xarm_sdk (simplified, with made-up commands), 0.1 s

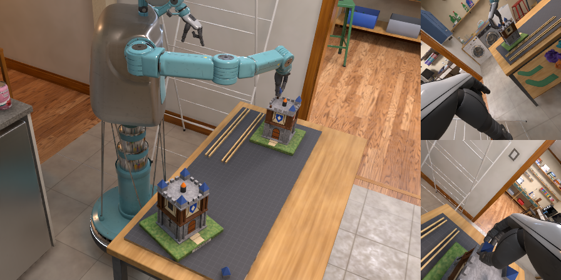R 632 -75 219, 0 0 -100, 53 85 0, 19, tips 15 28 124, 24 62 125, 6 63 125. L 289 392 234, 0 0 -100, -92 39 0, 64, tips 15 8 124, 15 -100 126, 6 -43 74. Base. Camera 135 -1647 1059, 11 81 -57, 99 -9 7
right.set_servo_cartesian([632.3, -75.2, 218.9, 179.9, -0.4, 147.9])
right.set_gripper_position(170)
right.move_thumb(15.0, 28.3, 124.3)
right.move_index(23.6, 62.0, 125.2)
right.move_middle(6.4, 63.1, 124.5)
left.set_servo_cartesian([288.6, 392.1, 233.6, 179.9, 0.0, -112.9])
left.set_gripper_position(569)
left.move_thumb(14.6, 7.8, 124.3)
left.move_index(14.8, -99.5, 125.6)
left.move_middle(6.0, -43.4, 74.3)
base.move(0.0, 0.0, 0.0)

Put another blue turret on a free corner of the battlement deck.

right.set_servo_cartesian([634.5, -74.8, 217.9, 179.8, 0.0, 147.7])
right.set_gripper_position(40)
right.move_thumb(16.0, 39.0, 121.7)
right.move_index(22.8, 56.6, 123.7)
right.move_middle(5.7, 59.5, 123.1)
left.set_servo_cartesian([288.3, 391.6, 233.8, 179.9, 0.0, -112.9])
left.set_gripper_position(568)
left.move_thumb(14.7, 6.9, 124.3)
left.move_index(14.7, -101.1, 125.5)
left.move_middle(6.0, -43.4, 74.5)
base.move(0.0, -0.1, 0.0)
